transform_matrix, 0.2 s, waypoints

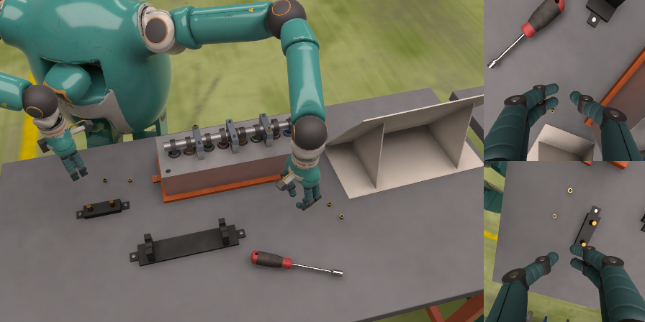R 349 45 131, 0 0 -100, 72 70 0, 17, tips 0 -18 145, 12 16 147, -12 17 147. L 357 615 110, 0 -1 -100, -68 -73 1, 17, tips 0 17 145, 12 -17 146, -12 -17 147. Base. Camera 955 556 991, -62 -8 -78, -12 99 -1
right matrix: -0.696 0.718 0.003 0.349 0.718 0.696 0.001 0.045 -0.001 0.003 -1.000 0.131; gripper: 0.017; thumb: 0.000 -0.018 0.145; index: 0.012 0.016 0.147; middle: -0.012 0.017 0.147
left matrix: 0.732 -0.681 0.002 0.357 -0.681 -0.732 -0.010 0.615 0.008 0.006 -1.000 0.110; gripper: 0.017; thumb: 0.000 0.017 0.145; index: 0.012 -0.017 0.146; middle: -0.012 -0.017 0.147
base: 0.000 0.000 0.000

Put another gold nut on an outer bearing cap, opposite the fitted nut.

right matrix: -0.892 0.452 0.003 0.339 0.452 0.892 0.002 0.051 -0.001 0.003 -1.000 0.117; gripper: 0.018; index: 0.012 0.017 0.147; middle: -0.012 0.016 0.147
left matrix: 0.855 -0.519 -0.002 0.346 -0.519 -0.855 -0.001 0.665 -0.001 0.002 -1.000 0.090; index: 0.012 -0.016 0.147; middle: -0.012 -0.017 0.146
